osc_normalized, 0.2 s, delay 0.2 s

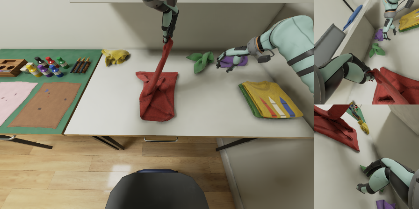R 635 -317 892, 0 0 -100, 69 72 0, 33, tips 13 16 104, 17 62 106, 3 62 105. L 601 -36 1043, 0 0 -100, -80 60 0, 0, tips 14 -29 105, 18 -41 105, 3 -38 105. Base. Head 0 41. Camera 221 -2 1222, 53 0 -85, 0 -100 0

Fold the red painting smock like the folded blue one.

[0.000, 0.000, 0.000, 0.000, 0.000, 0.000, 0.18, 0.000, 0.000, 0.000, 0.000, 0.000, 0.000, 0.000, 0.000, 0.000, 0.010, -0.116, -0.084, -0.008, -0.001, -0.023, 1.00, 0.000, 0.000, 0.000, 0.000, 0.000, 0.000, 0.000, 0.000, 0.000, 0.000, 0.000, 0.000, 0.000, 0.000]
